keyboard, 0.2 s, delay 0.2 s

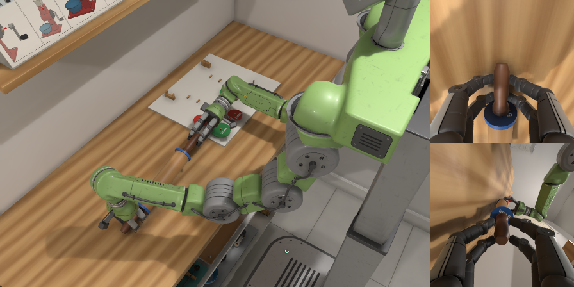R -59 1075 990, -55 21 -81, 17 -92 -36, 23, tips 19 -19 147, 18 20 146, -18 19 147, -18 -19 147. L -255 1148 706, 9 98 15, -83 -2 56, 20, tips 18 16 146, 18 -20 145, -18 -19 146, -18 15 145. Base. Camera 1171, 1 74 67, 100 -1 0

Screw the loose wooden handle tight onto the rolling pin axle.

R> i13 q5 j19 x12 thumb 0 2 0 index 0 -1 0 middle 0 -2 0 ring 0 2 0 L> x15
